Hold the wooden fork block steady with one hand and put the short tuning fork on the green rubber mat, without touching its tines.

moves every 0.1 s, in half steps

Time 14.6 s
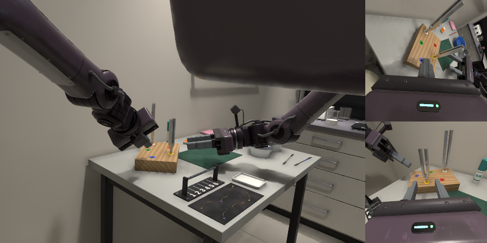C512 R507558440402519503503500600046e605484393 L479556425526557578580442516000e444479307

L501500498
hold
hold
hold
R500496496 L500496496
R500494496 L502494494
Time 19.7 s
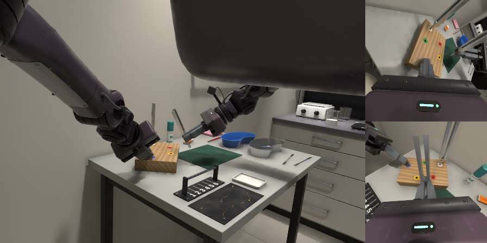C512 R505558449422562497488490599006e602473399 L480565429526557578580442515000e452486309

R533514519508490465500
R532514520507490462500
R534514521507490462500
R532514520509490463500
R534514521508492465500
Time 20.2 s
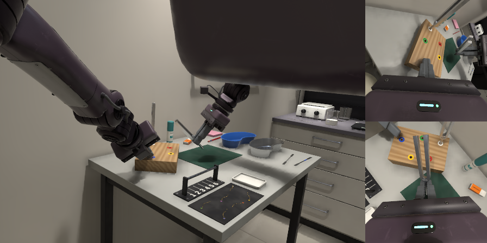C512 R515562456448585496475489596006e595472402 L480565429526557578580442515000e452486309

R534514521508492465500
R534512521509490463500
R534512521509490463500
R534512521509492463500
R534512521509492463500
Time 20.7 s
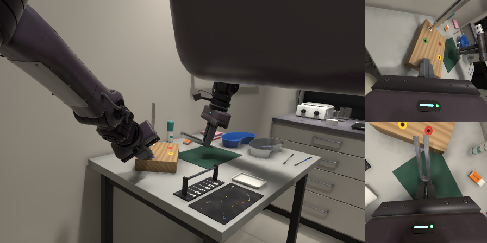C512 R524566463480598500463492593006e582471407 L480565429526557578580442515000e452486309

R533512523509490463500
R533510523510490466500
R534508521510492466500e434496508
R532508520509494468500e429494504
R523502517506494475500e439498499
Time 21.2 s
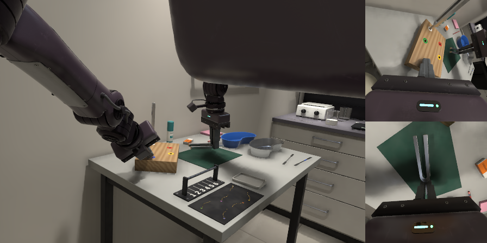C512 R533569469511599507454499589006e567470409 L480565429526557578580442515000e452486309

R514500509505496484500e458502499
R509500501
R504498498501500498500
hold
hold
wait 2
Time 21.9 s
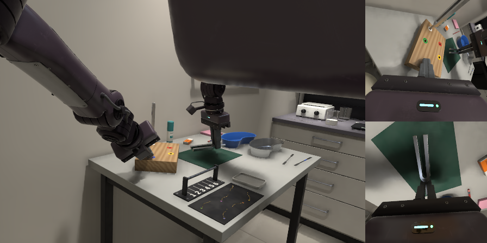C512 R535569470516598509453500588006e562470409 L480565429526557578580442515000e452486309

R500498496
R500498493
hold
R500498496
R501498498
hold
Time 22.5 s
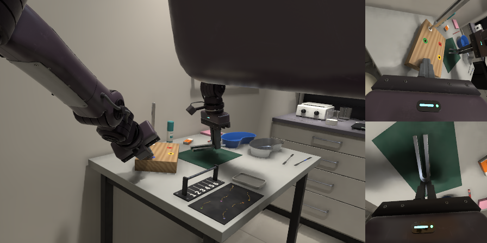C512 R535569470516598509453500588006e563470409 L480565429526557578580442515000e452486309

R500500496
R500504496501500498500
R501510498
R501516498502500497500e472508496
R502516497
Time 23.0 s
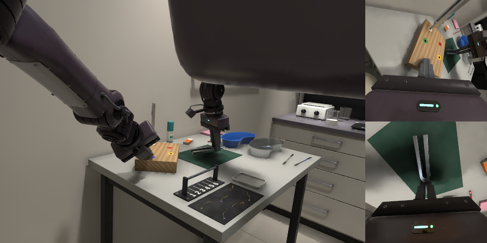C512 R535571470517598509453500588006e560471408 L480565429526557578580442515000e452486309

R499512497503500499500
R500510496
R500506496
hold
hold
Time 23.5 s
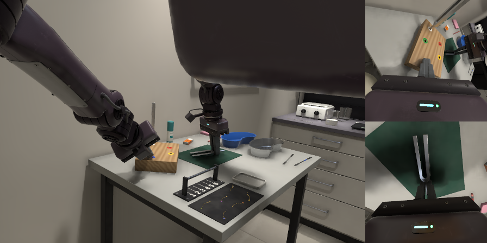C512 R535575470517598510453499588006e559472408 L480565429526557578580442515000e452486309

R502500497501500498525
hold
hold
hold
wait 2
R500496496
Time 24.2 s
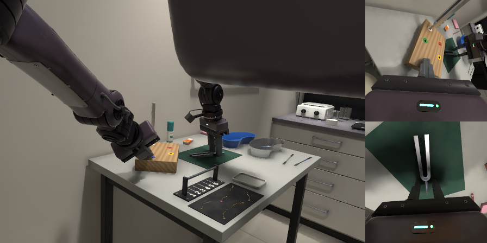C512 R535575470518598510453499588030e559472408 L480565429526557578580442515000e452486309

R500490496
R501482498 L500502496
R499468497 L499496494
R499452494500500500540e502470508 L499488490
R498432492500500500540 L496472483e479478496
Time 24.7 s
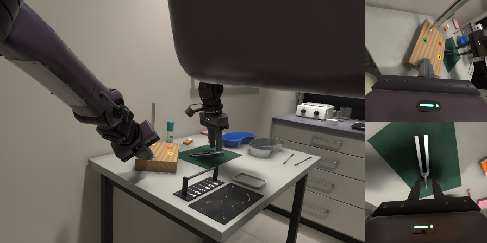C512 R534570471518598510453499588031e561468409 L480565428526557578580442516000e450485309

R495418490500500500540 L493456477500500500540e468466491
R492416490500500500540e501452503 L490442467500500500540e455458481
R494422491498500499540e494452501 L488432459500500500540e449454472
R497438493498502499540 L485430453500500500540e447452464
R497462493500502500532 L485434453501500498540e455454467
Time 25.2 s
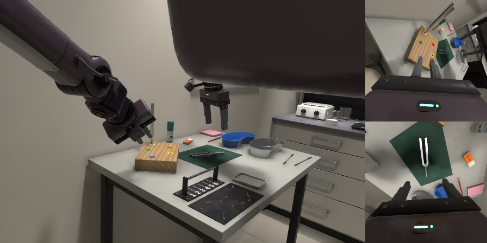C512 R533548469518598510453500588092e566455410 L477548419526558578580442516026e436473301

R499482494 L489450465501500498534e469466474
L495468478500502500500e483482482
L499484487
hold
hold
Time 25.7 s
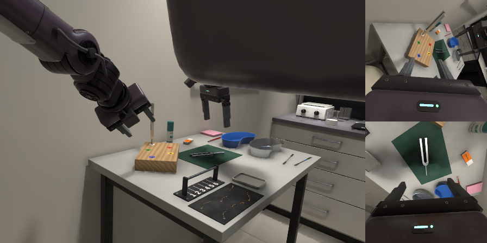C512 R532546469518598510453500589110e566454410 L475541414526557578580442515060e431467296

hold
hold
hold
hold
hold
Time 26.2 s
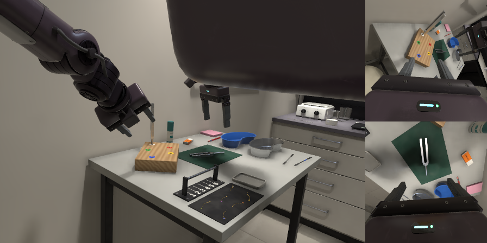C512 R532547469518598510453500588110e566454410 L475541414527557578580442515060e431467296

hold
hold
hold
hold
hold
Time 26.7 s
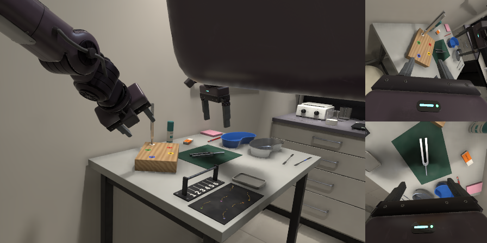C512 R532547469518598510453500588110e566454410 L475541414527557578580442515060e431467296

done
